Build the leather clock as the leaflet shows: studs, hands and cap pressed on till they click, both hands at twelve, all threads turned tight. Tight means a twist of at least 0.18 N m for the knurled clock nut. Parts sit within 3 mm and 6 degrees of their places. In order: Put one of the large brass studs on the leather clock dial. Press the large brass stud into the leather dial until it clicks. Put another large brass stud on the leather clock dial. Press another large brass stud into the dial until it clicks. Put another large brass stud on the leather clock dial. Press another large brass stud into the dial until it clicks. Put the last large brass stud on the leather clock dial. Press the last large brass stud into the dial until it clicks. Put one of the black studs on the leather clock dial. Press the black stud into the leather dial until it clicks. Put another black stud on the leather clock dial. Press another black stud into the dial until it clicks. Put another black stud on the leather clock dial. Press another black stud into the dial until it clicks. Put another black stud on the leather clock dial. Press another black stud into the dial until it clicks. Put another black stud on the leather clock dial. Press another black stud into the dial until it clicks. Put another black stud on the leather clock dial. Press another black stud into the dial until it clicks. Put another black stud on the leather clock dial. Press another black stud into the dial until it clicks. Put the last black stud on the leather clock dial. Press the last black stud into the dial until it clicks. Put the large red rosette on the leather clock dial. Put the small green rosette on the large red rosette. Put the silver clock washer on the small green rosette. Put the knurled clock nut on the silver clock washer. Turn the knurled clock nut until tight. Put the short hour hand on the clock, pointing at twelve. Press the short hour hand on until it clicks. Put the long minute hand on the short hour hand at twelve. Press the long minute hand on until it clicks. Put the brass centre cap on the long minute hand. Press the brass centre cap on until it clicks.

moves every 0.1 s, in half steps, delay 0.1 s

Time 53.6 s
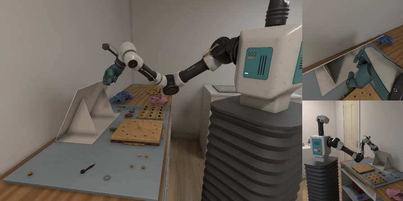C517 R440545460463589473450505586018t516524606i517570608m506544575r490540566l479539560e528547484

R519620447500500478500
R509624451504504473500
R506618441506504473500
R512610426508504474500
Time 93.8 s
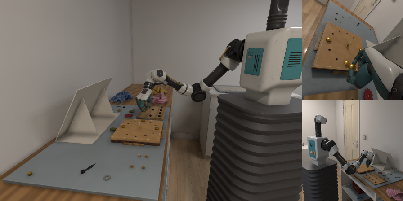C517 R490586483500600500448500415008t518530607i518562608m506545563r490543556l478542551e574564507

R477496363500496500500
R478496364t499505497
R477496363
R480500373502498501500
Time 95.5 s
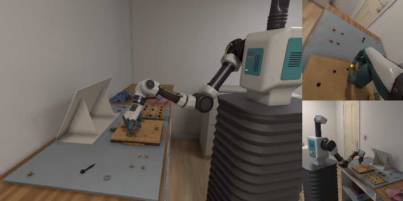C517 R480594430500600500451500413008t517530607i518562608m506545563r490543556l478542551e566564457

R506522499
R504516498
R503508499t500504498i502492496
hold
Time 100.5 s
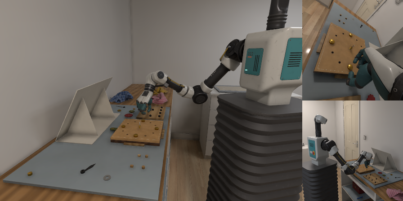C517 R493588482499600500451500413016t517524606i517568607m506543574r490540566l478539559e577564511

R524508613t500500501i500500501m500500501r500500501
R517528582t500503500i500497499m500500499r500500499l501500499
R510542546t501501500i500501500m500500501r500500501l500500501
R506548516
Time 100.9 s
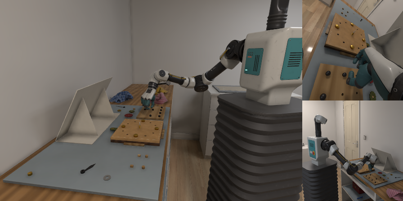C517 R497591504500600500451500413014t517526606i517566607m507543574r490540566l479539559e586551533

R502538501l500500501
R501528498
R501512498
R501504498
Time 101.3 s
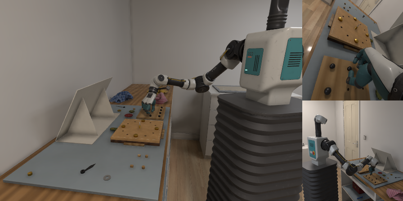C517 R498599507500600500451500413013t518527606i517567607m507543574r490540566l479539560e587554532

hold
hold
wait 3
R499496497
hold
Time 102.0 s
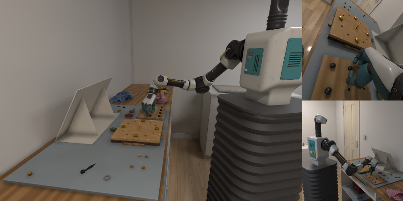C517 R498600507500600500451500413013t518527606i517567607m507543574r490540566l479539560e587554531

hold
hold
R501508498
R502518497t500505500i500496500
R502522497
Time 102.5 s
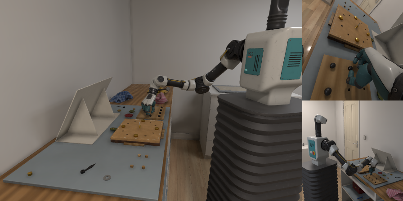C517 R498601507500600500451500413013t518527606i517567607m507543574r490540566l479539560e586554530

R501516498i501495500
R501508498i501495500
Rt500501500
Rt500501500i500496500
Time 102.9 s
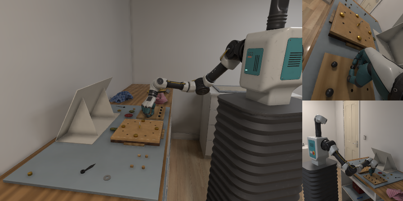C517 R497604506500600500451500413005t518532606i518561607m507543574r490540566l479539560e586556529

R503498499t500503500i500496500
Rt500499500i500499500
Rt500502499i500498499m500500499r500500499l500500499
Rt501504497i501496497m500500497r500500497l500500497
Rt501505497i501495497l501500497
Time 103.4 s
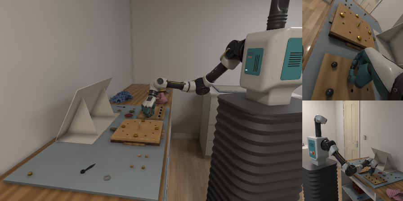C517 R498604506500600500451500413004t518532606i518560608m507543574r490540566l479539560e587556529

Rt500505498i501494498m500500497r500500497
Rm500500497r500500497l501501498
R501498498m500500497r500500497l501500498
R501496498t500505498m500500497r500500497l500500498
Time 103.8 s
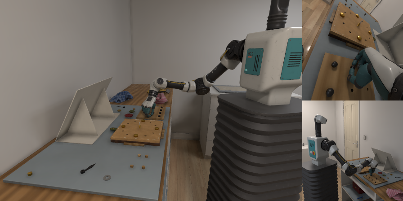C517 R498604507500600500451500413003t518533606i518559607m507544570r490540563l479539556e587556529

R501492498i501494497m500500497r500500497l500500498
R501486498
R501480498m500500497r500501497l500501498
R501466498
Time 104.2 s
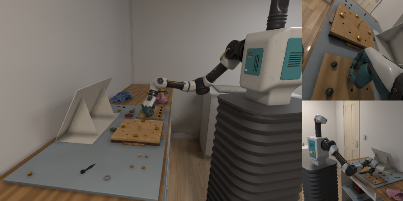C517 R498603507500600500451500413003t518533606i518559608m507544567r490540559l479540554e587556529

R501450498m500500497l500501498
R497430486
R490418469m500501498r499501499l500501499
R478428437
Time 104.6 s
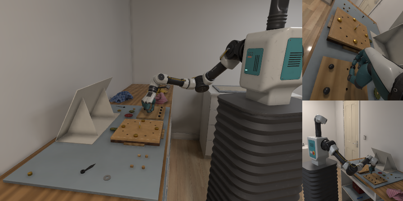C517 R497595506500600500451500413003t518533606i518559608m507544564r491541557l478541552e586552533

R464458403
R456486380r500502499
R451496373
R451498373
